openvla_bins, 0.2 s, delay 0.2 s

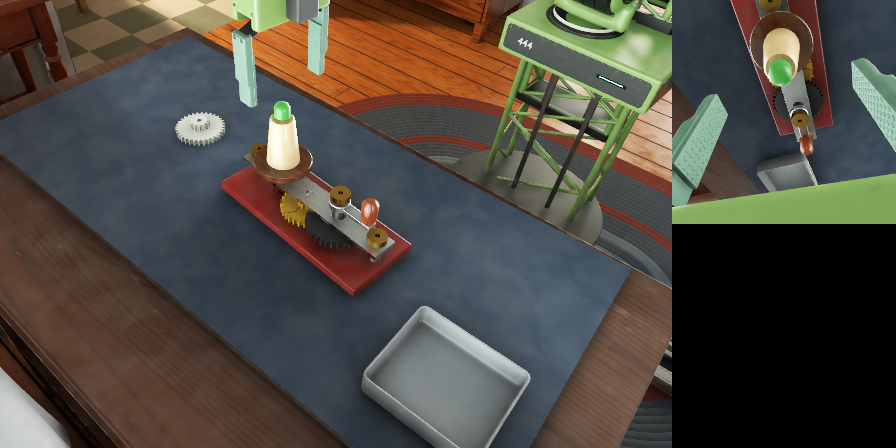R -67 -186 697, -5 69 72, 70 -49 52, 103. Camera 606, 5 -69 -73

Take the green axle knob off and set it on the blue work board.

127 139 140 128 128 128 118
